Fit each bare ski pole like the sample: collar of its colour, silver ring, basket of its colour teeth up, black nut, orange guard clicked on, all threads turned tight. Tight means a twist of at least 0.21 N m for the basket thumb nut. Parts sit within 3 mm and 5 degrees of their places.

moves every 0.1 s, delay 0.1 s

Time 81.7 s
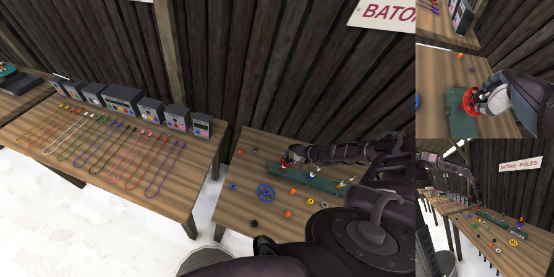C551 R595663353499600501472499596020t511522604i520555605m504554605r492534548l482533544e598564294

R497501499499511500500t506529489m500488495r500501499l500501499
R497500499499508500500e506512483
R497500499500508500500
R499500499500508500500t510529489r500501499l500501500e503514484
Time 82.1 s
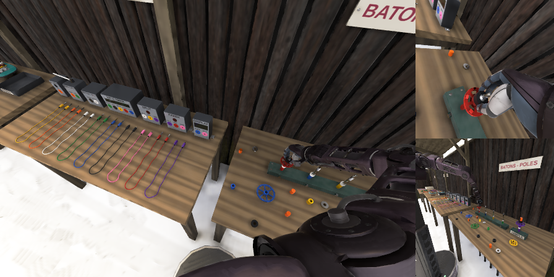C551 R594663353499600500489500599020t508522604i521554605m505555605r492535548l482534543e601568287

R499499499500508500500
R499499499500508500500
R499500500500513500500t512528489m500486494r500501500
R499500500500521500500
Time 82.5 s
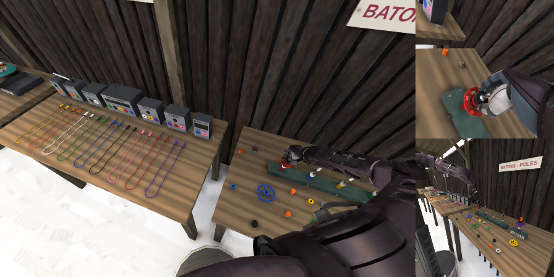C551 R595663352499600499500501600020t507523604i521554605m505555605r492535547l481535543e602573281

R499499500501527500500t513528488
R499499500501529499500
R499499500500530499500t514528488
R499499500500529500500
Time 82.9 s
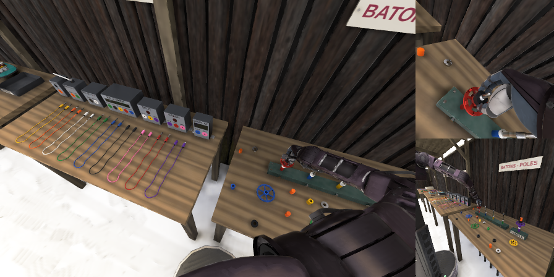C551 R595663353499600500536500593019t507523604i521554605m506555605r492536547l481535543e601579277

R498499500500526500500t515528489i496486495
R498499500500518500500t517528488m498485493
R498499500500512500500
R499499500500510500500t519529488
